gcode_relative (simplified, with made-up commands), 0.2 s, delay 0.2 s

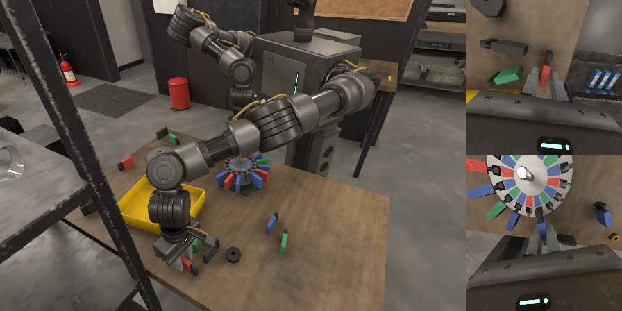R 314 16 96, 0 0 -100, 77 -64 0, 11. L 687 281 34, 0 0 -100, 93 36 0, 25. Base. Camera 768 651 641, -43 -67 -60, -83 55 -1

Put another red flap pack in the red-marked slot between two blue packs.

T1 G91 G1 X0.0 Y0.0 Z-8.4 A0.0 B0.0 C0.0 S0.0
T2 G91 G1 X0.0 Y0.0 Z0.0 A0.0 B0.0 C0.0 S0.0
